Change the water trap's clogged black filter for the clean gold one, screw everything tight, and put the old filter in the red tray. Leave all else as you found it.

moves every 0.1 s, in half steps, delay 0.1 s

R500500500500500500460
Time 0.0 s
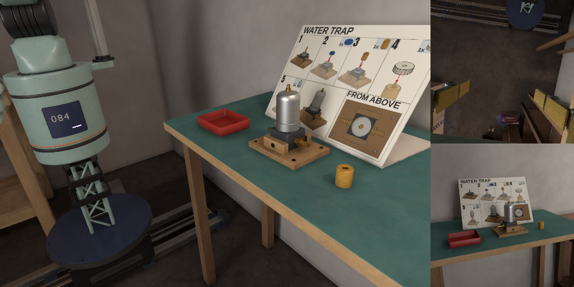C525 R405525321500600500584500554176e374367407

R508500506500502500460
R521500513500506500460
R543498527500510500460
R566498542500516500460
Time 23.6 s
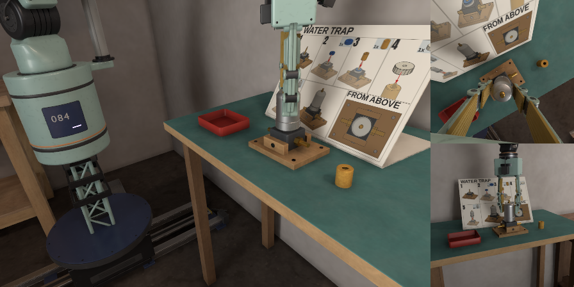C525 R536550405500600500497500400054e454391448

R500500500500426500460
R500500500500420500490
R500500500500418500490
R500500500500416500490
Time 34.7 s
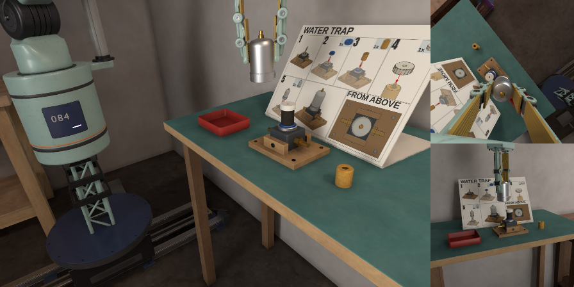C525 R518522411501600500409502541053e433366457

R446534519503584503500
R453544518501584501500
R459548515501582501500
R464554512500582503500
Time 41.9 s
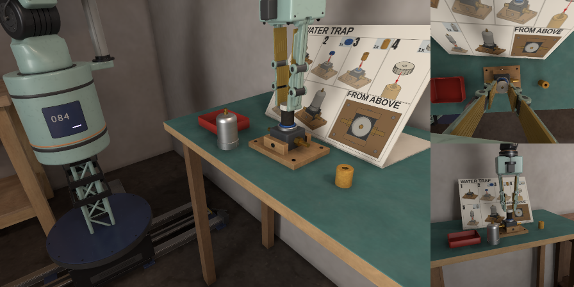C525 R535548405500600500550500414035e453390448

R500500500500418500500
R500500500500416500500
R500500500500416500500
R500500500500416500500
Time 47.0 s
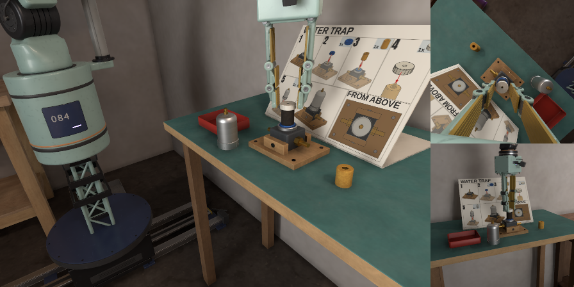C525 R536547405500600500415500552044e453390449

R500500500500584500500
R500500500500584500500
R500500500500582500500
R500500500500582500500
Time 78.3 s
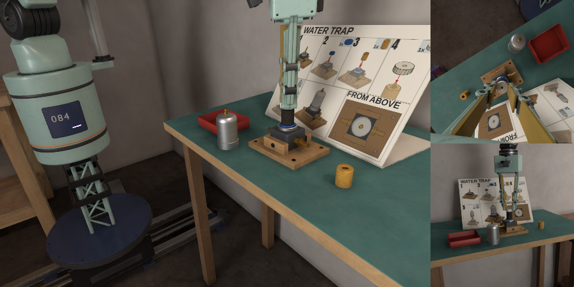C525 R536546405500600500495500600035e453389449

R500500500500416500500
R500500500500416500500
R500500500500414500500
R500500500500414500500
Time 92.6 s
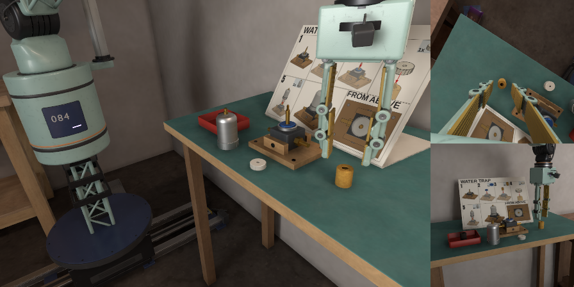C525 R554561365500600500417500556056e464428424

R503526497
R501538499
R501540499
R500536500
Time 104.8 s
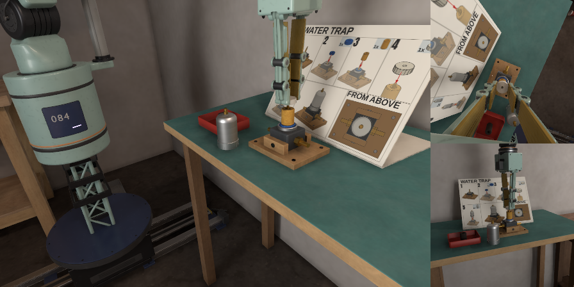C525 R535545405500600500431500428032e453389449

R500508500
R500508500
hold
hold
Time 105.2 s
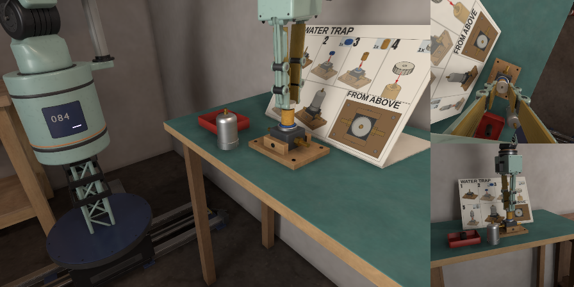C525 R535547405500600500431500428033e453390449

R500502500500508500500
R500502500500522500500
R500502500500544500500
R501502501500562500500
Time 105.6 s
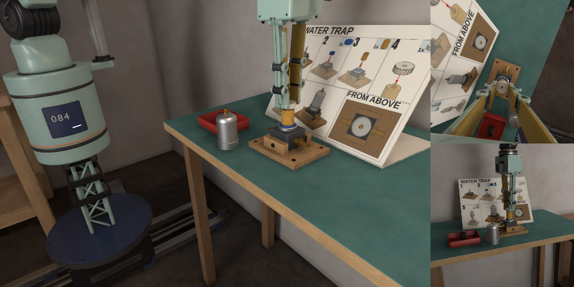C525 R535547405500600500423500436032e453390449

R501502501500576500500
R501502501500582500500
R500502500500584500500
R500502500500584500500
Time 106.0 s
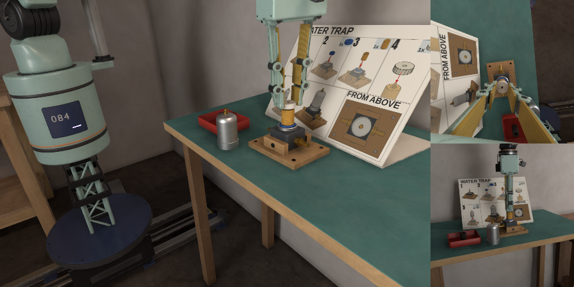C525 R536547405500600500401500486032e453390449

R501502501500584500500
R501502501500584500500
R501502501500584500500
R500502500500584500500
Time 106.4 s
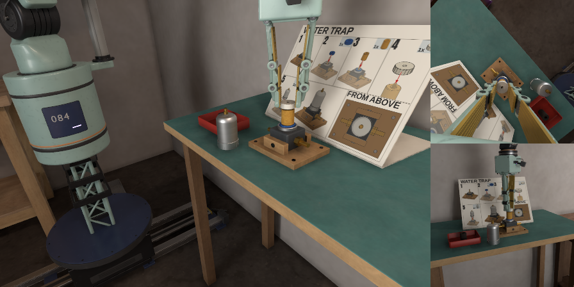C525 R536547405500600500411500545032e453390449

R500502500500584500500
R500502500500584500500
R500502500500584500500
R500502500500584500500
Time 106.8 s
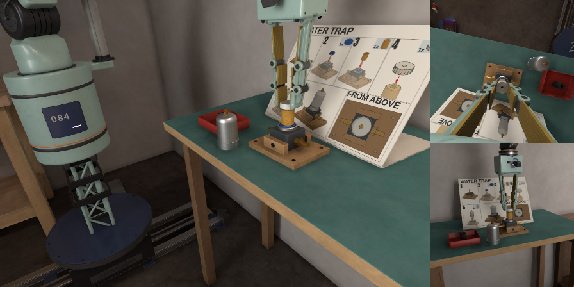C525 R536547405500600500454500589032e453390449

R500502500500584500500
R500502500500584500500
R500502500500582500500
R500504500500582500500
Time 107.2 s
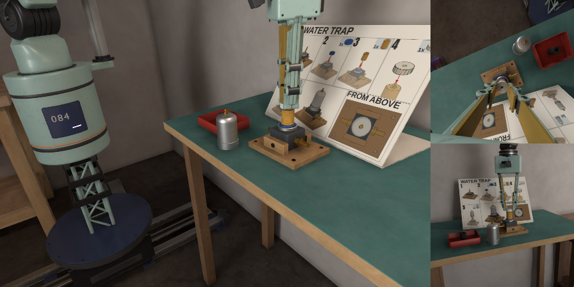C525 R536547405500600500513500599032e453390449

R500504500500584500500
R500504500500584500500
R500504500500584500500
R500504500500584500500
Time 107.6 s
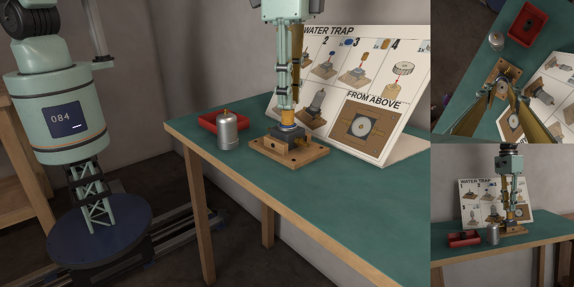C525 R536547405500600500568500573032e453390448

R500504500500584500500
R500504500499582499500
R500504500500582500500
R500504500500584500500
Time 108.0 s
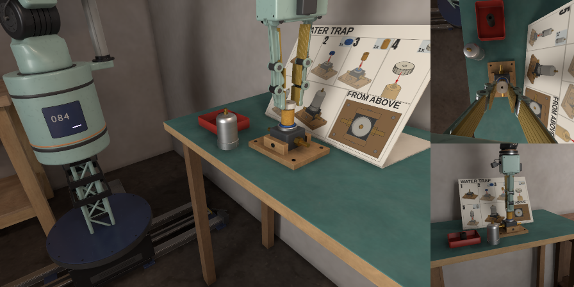C525 R536547405500600500598500521033e453390448

R500504500500584500500
R500504500500584500500
R500504500500584500500
R500504500500584500500
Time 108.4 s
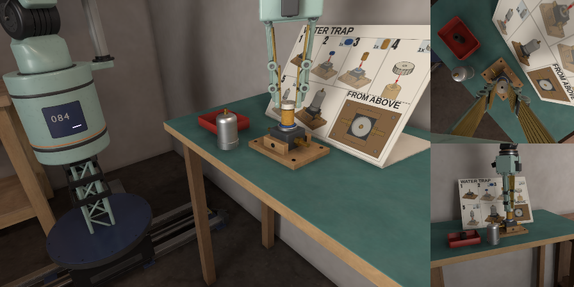C525 R535547405500600500592500460032e453390448

R500504500500582500500
R500504500500582500500
R499504501500584500500
R499504501500584500500
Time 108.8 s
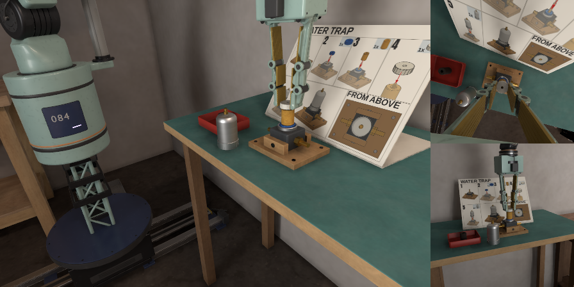C525 R535547405500600500552500415032e453390448

R500504500500584500500
R500504500500578500500
R500504500500568500500
R500504500500550500500
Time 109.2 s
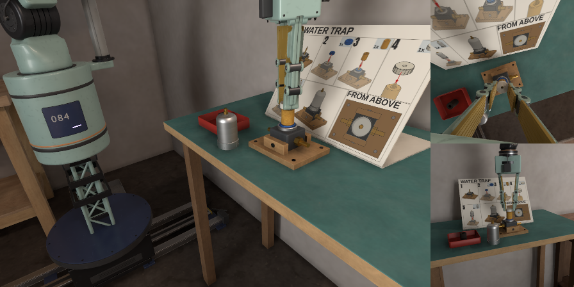C525 R535547405500600500496500400032e453390449

R500504500500524500500
hold
hold
R500500500500500500500
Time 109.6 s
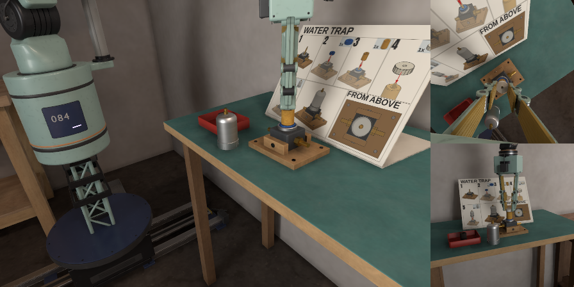C525 R535547405500600500479500402032e453390449

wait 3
R500502500500490500512
R500504500500476500500
R503504500500456500500
R503504500500438500500
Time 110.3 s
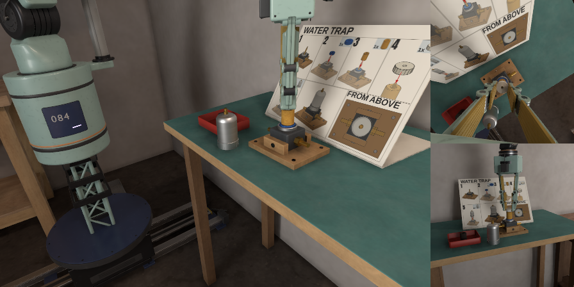C525 R535547405500600500491500400039e453390448

R500498500500424500500
R500498500500418500500
R500500500500418500500
R500500500500418500500
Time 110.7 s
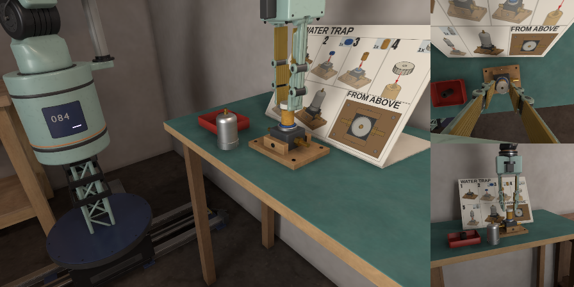C525 R536547405500600500545500411045e453390449

R500500500500416500500
R500498500500416500500
R500500500500418500500
R500500500500418500500
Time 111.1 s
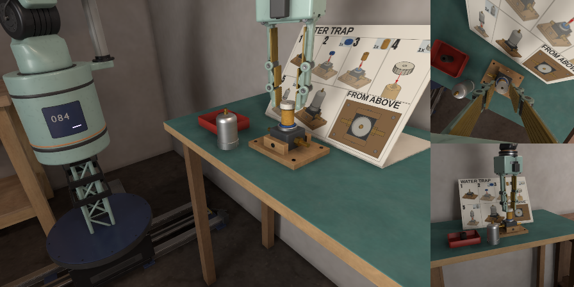C525 R536547405500600500588500453045e453390449

R500500500500416500500
R500500500500416500500
R500500500500418500500
R500500500500418500500
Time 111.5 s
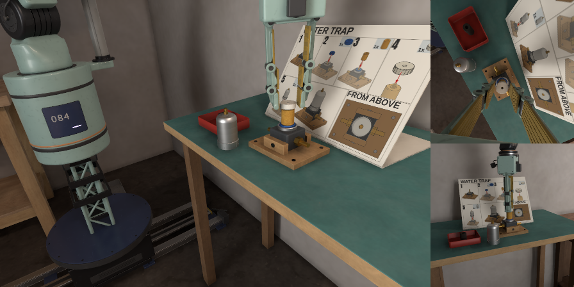C525 R536547405500600500599500512045e453390449

R500500500500416500500
R500498500500416500500
R500500500500418500500
R500502500499418501500
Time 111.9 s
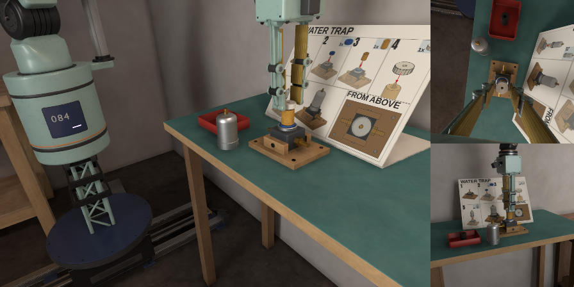C525 R536547405500600500574500567045e453390449

R500500500499416501500
R500500500500416500500
R500500500500418500500
R500500500500418500500
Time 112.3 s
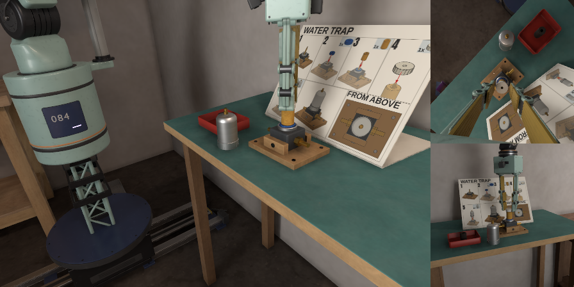C525 R536547405500600500522500598045e453390449

R500498500500416500500
R500500500500416500500
R500500500500418500500
R500500500500418500500
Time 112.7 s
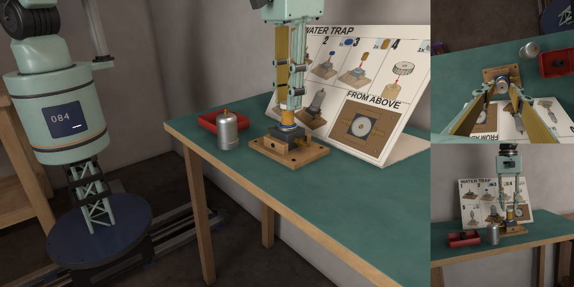C525 R536547405500600500461500592045e453390449

R500500500500416500500
R500500500500416500500
R500500500500418500500
R500500500500418500500
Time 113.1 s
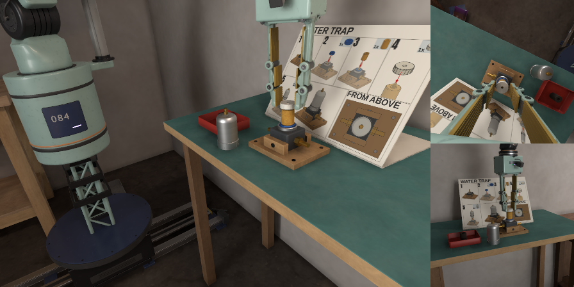C525 R536547405500600500415500553045e453390448

R500500500500416500500
R500500500500416500500
R500500500500418500500
R500500500500418500500
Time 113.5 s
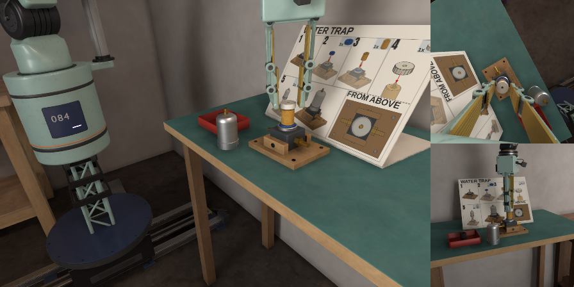C525 R536547405500600500400500494045e453390448

R500500500500416500500
R500500500500422500500
R500498500500432500500
R500500500500452500500
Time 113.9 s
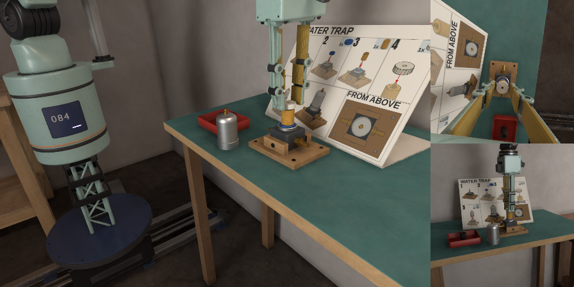C525 R536547405500600500420500440045e453390448

R500500500500476500500
hold
hold
hold
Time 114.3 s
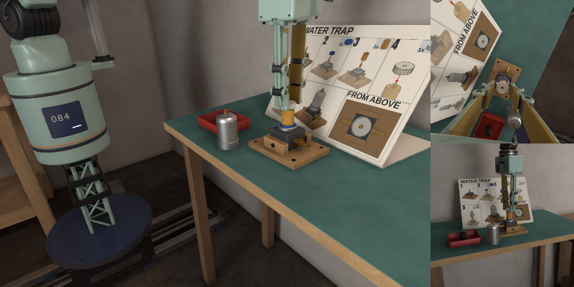C525 R536547405500600500431500428045e453390448

R500500500500510500460
R500500500500522500460
R499500499500544500460
R500500500500562500466
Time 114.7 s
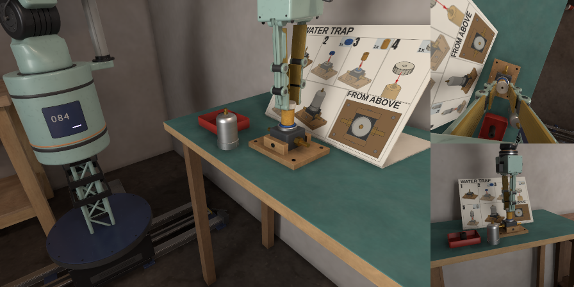C525 R536547405500600500420500440034e453390448

R500500500500576500500
R500500500500582500500
R500500500500584500500
R500500500500582500500
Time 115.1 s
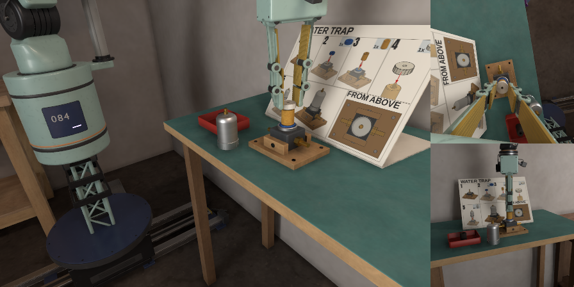C525 R536547405500600500400500494033e453390448

R500500500500582500500
R500500500500584500500
R500500500500584500500
R500500500500584500500
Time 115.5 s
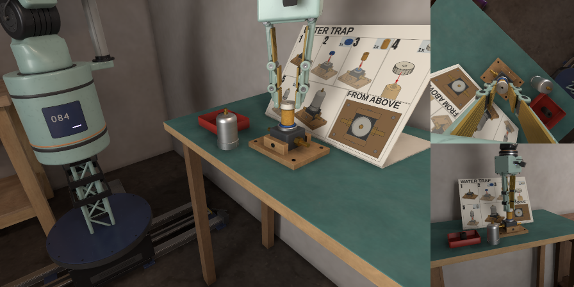C525 R536547405500600500415500553033e453390448

R500500500500584500500
R500500500500582500500
R500500500500582500500
R500500500500584500500
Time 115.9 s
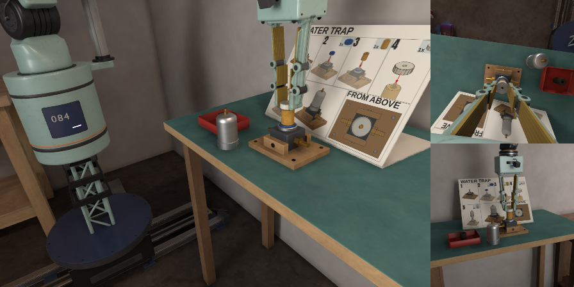C525 R536547405500600500461500592033e453390448

R500500500500584500500
R500500500500584500500
R500500500500582500500
R500500500500582500500
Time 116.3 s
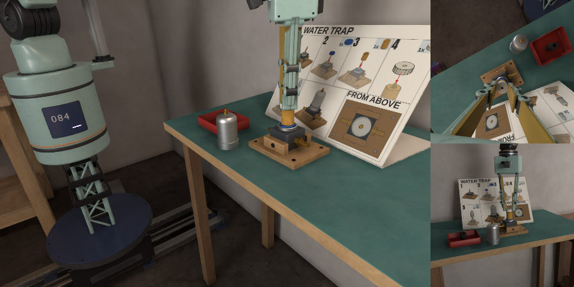C525 R536547405500600500521500598033e453390448

R500500500500584500500
R500500500500584500500
R500500500500582500500
R500500500500582500500
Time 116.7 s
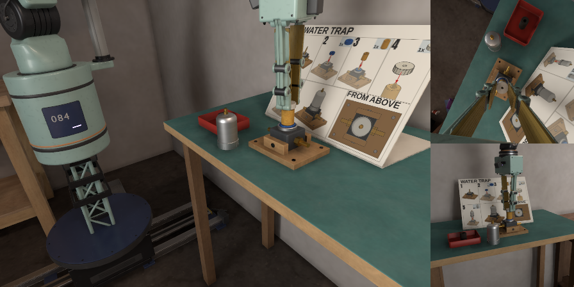C525 R536547405500600500574500568033e453390448

R500500500500584500500
R500500500500584500500
R500500500500584500500
R500500500500582500500
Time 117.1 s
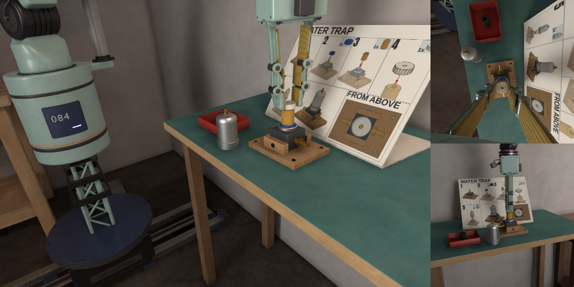C525 R536547405500600500599500513033e453390448

R500500500500582500500
R500500500500584500500
R500500500500584500500
R500500500500584500500
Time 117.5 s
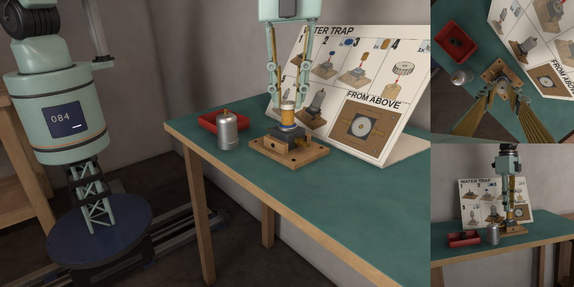C525 R536547405500600500588500453033e453390448

R500500500500584500500
R500500500500582500500
R500500500500582500500
R500500500500584500500
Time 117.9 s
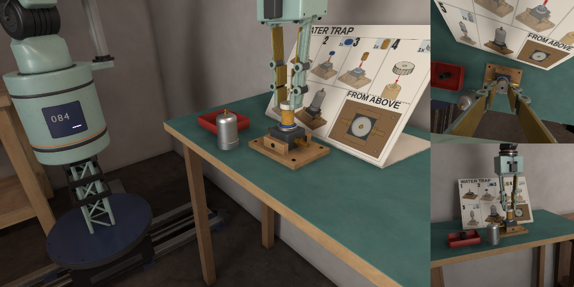C525 R536547405500600500545500411033e453390449

R500500500500584500500
R500500500500578500500
R500500500500568500500
R500500500500550500500
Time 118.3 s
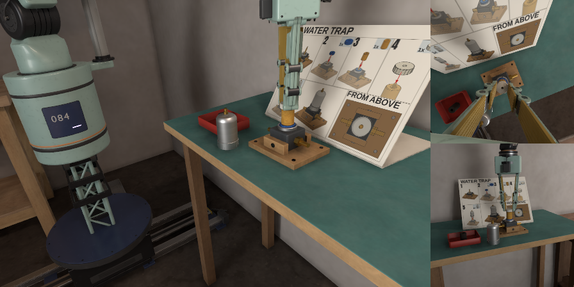C525 R536547405500600500490500400033e453390449

R500500500500524500500
hold
hold
R500500500500490500511
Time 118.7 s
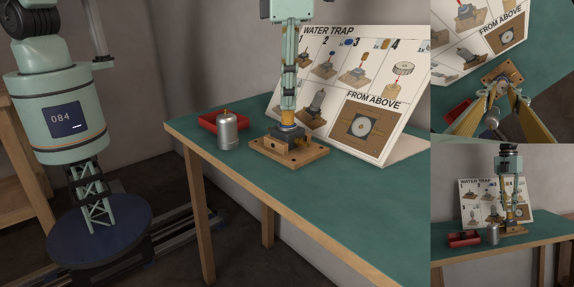C525 R536547405500600500479500402033e453390448

R500500500500478500500
R500500500500456500500
R500500500500438500500
R500500500500426500500
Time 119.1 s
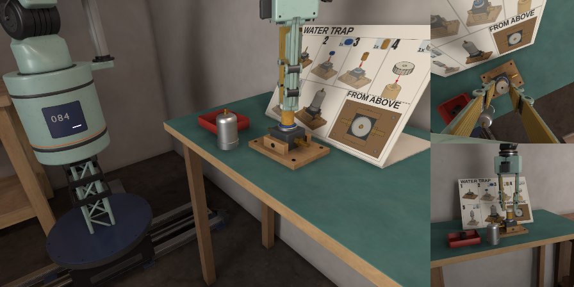C525 R536547405500600500509500400045e453390449

R500500500500420500500
R500500500500416500500
R500500500500416500500
R500500500500416500500
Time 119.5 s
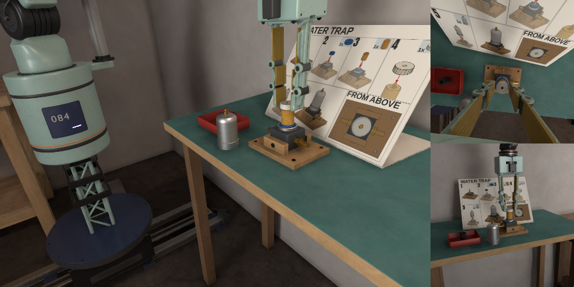C525 R536547405500600500564500423045e453390449

R500500500500416500500
R500500500500418500500
R500500500500418500500
R500500500500416500500
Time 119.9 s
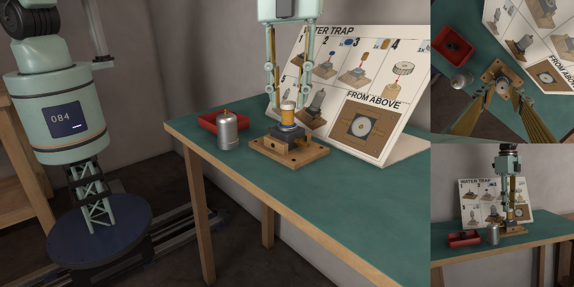C525 R536547405500600500596500474045e453390449

R500500500500416500500
R500500500500418500500
R500500500500418500500
R500500500500416500500
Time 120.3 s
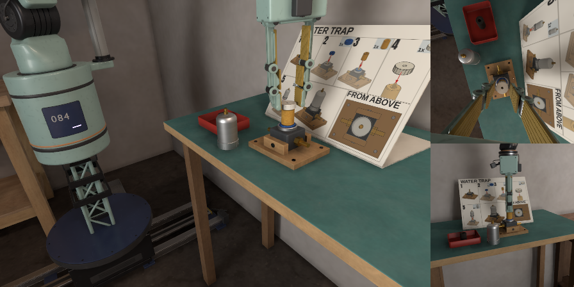C525 R536547405500600500594500534045e453390448

R500500500500416500500
R500500500499418501500
R500500500499418501500
R500500500500418500500
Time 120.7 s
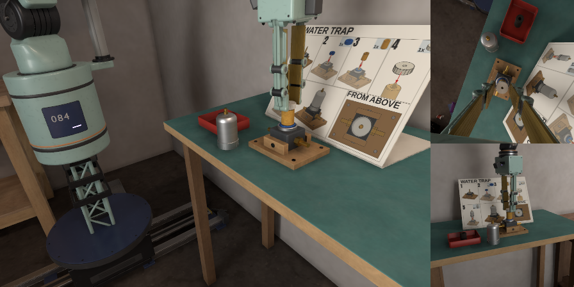C525 R536547405500600500557500582045e453390449

R500500500500416500500
R500500500500416500500
R500500500500416500500
R500500500500418500500
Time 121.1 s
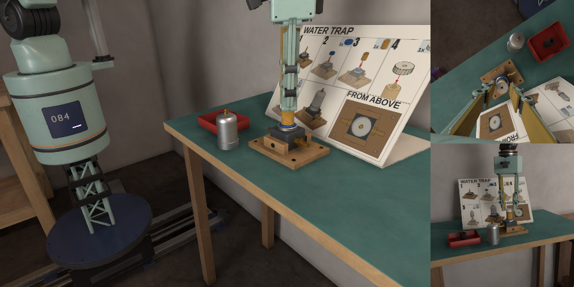C525 R536547405500600500499500600045e453390449

R500500500500418500500
R500500500500418500500
R500500500500416500500
R500500500500416500500
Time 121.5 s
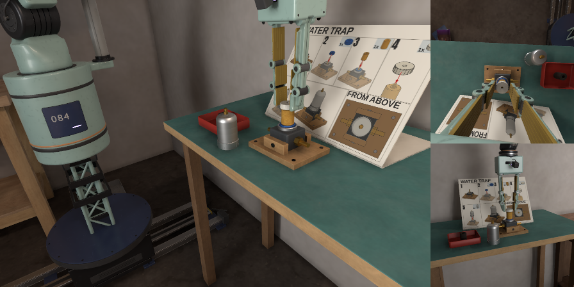C525 R536547405500600500442500581045e453390448

R500500500500416500500
R500500500500418500500
R500500500500418500500
R500500500500418500500
